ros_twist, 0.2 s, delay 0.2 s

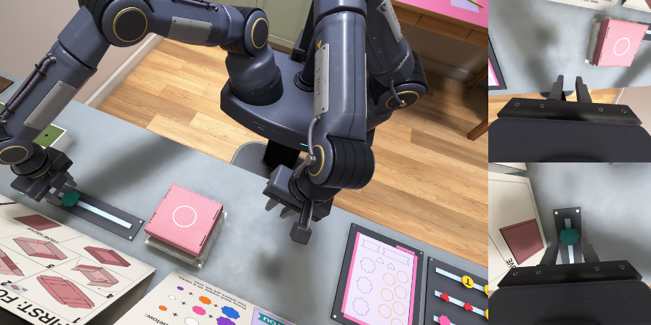R 558 -470 60, 0 0 -100, -100 2 0, 44. L 450 37 203, 0 -21 -98, -3 -98 21, 24. Base. Camera 694 9 745, -50 -12 -86, -36 93 9

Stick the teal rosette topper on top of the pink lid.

right_twist: {linear: {x: 0.001, y: 0.003, z: -0.001}, angular: {x: 0.00, y: 0.00, z: 0.00}}
right_gripper: {position: 0.059}
left_twist: {linear: {x: 0.000, y: 0.000, z: 0.000}, angular: {x: 0.00, y: 0.00, z: 0.00}}
left_gripper: {position: 0.024}
cmd_vel: {linear: {x: 0.000, y: 0.000}, angular: {z: 0.00}}
